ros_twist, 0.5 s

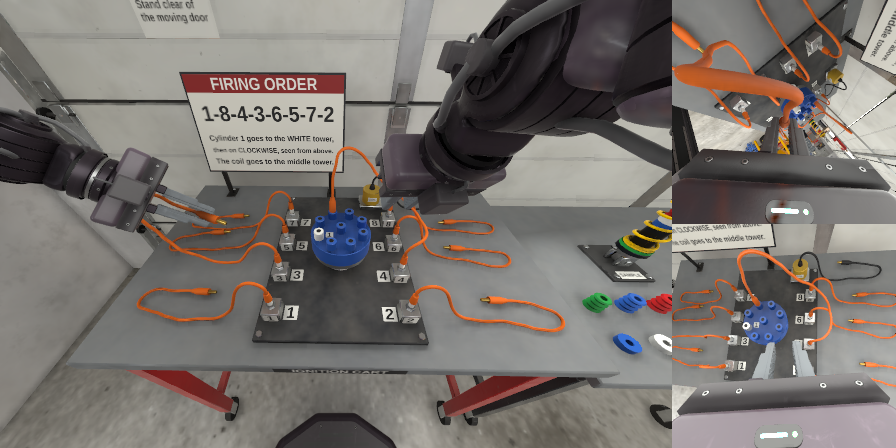R 393 -88 248, 53 13 -84, 12 -99 -7, 24. L 427 231 189, 18 -73 -66, 72 -36 59, 13. Base. Head 0 43. Camera 135 2 443, 73 0 -68, 0 -100 0

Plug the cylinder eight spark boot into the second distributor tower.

right_twist: {linear: {x: 0.110, y: -0.195, z: -0.014}, angular: {x: 0.98, y: 0.58, z: -0.71}}
right_gripper: {position: 0.024}
left_twist: {linear: {x: -0.059, y: -0.156, z: 0.088}, angular: {x: 0.86, y: -0.98, z: -0.60}}
left_gripper: {position: 0.000}
cmd_vel: {linear: {x: 0.000, y: 0.000}, angular: {z: 0.000}}
head: {pan: 0.00, tilt: 0.00}
